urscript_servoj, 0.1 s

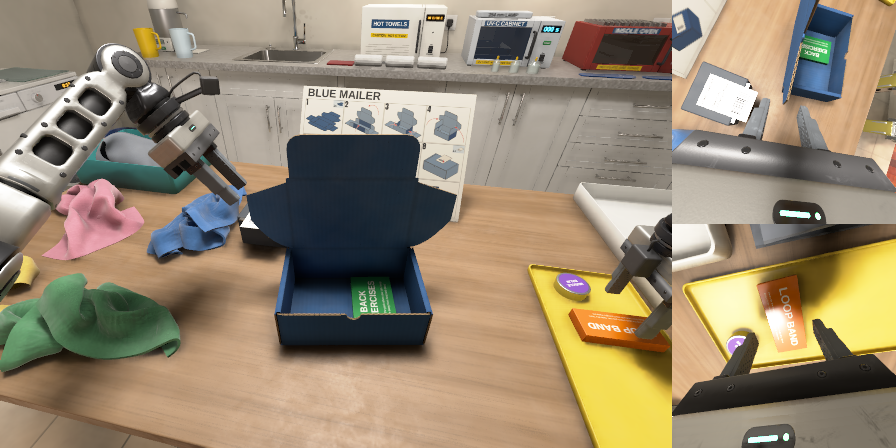R joints 65 68 -67 79 81 -88 -72, 458 -461 864, 0 1 -100, -99 15 0, 77. L joints 74 25 -39 54 84 -101 -66, 585 168 1004, 0 -57 -82, -100 0 0, 39. Torso joints 383. Base. Camera 127 0 1271, 80 0 -59, 0 -100 0
servoj([1.1269, 1.1817, -1.1675, 1.3785, 1.4174, -1.5272, -1.2538]) # right
rq_move(77) # right
servoj([1.2841, 0.4307, -0.6762, 0.9405, 1.4574, -1.7707, -1.1504]) # left
rq_move(164) # left
set_torso([0.383])
set_base([0.000, 0.000, 0.0000])

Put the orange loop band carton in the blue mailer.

servoj([1.1238, 1.1794, -1.1690, 1.3778, 1.4138, -1.5239, -1.2505]) # right
servoj([1.2844, 0.4304, -0.6764, 0.9396, 1.4574, -1.7708, -1.1509]) # left
